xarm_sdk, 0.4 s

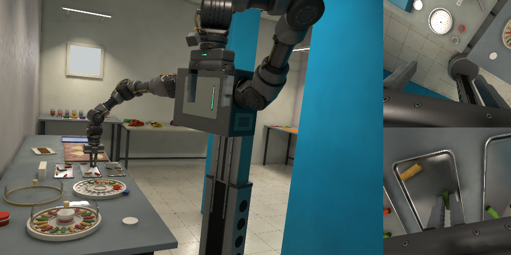R 287 -687 19, -1 0 -100, -96 27 1, 11. L 488 403 486, 0 0 -100, 0 -100 0, 110. Base. Camera 1010 930 509, -67 -74 -13, -75 66 9
right.set_servo_cartesian([287.2, -687.4, 18.7, 179.7, 0.0, -105.9])
right.set_gripper_position(83)
left.set_servo_cartesian([488.3, 403.3, 486.0, 180.0, 0.0, 0.0])
left.set_gripper_position(850)
base.move(0.0, 0.0, 0.0)

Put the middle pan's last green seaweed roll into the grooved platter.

right.set_servo_cartesian([296.6, -670.5, 53.2, 179.7, 0.0, -102.4])
right.set_gripper_position(80)
left.set_servo_cartesian([488.3, 403.4, 486.0, 180.0, 0.0, -0.1])
